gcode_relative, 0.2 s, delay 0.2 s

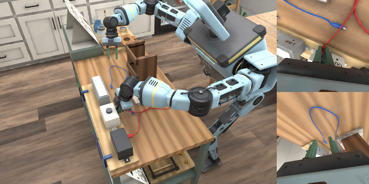R 588 -356 115, 15 38 -91, -93 38 1, 38. L 682 18 44, 24 -28 -93, -1 96 -29, 11. Base. Camera 879 822 906, -27 -69 -67, -93 38 -2

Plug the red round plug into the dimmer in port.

T2 G91 G1 X-0.2 Y0.0 Z-0.2 A0.0 B0.5 C0.0 S24.6
